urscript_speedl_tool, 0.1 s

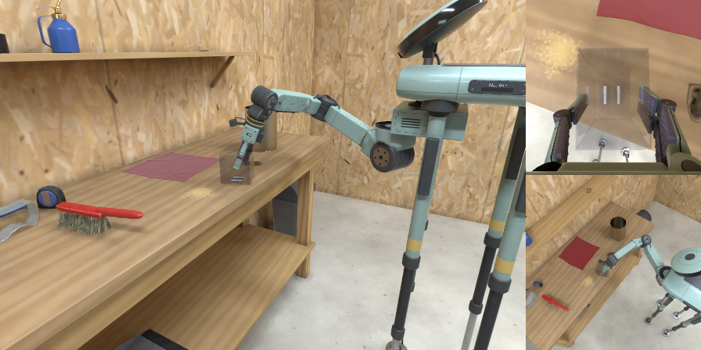R -88 371 1140, -37 93 6, 16 0 99, 79. Camera 1345, 0 35 94, 100 1 0

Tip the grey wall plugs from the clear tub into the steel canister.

speedl(in_tool([0.000, 0.000, 0.000, 0.00, 0.00, 0.00]), a=5)
rq_move(105)
